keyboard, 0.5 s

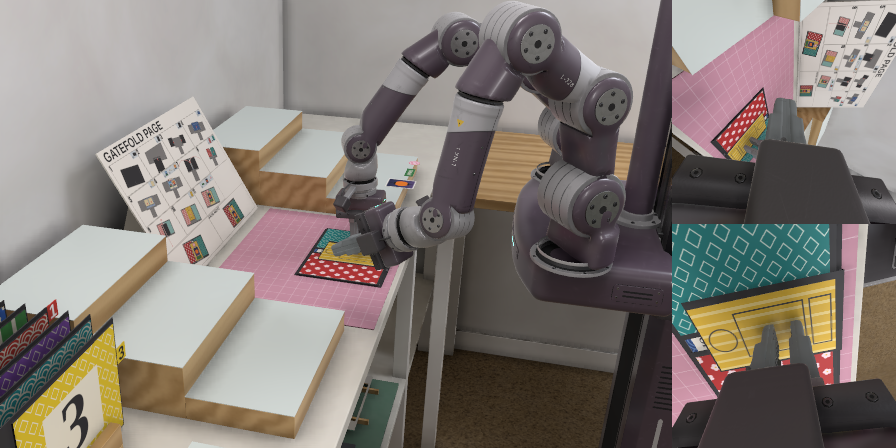R 68 687 1399, 7 100 -2, 96 -7 -26, 15. L 21 557 1132, -67 50 54, -39 -87 32, 0. Base. Camera 713, 1 41 91, 100 -2 0

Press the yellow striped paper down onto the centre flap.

R> a1 f10
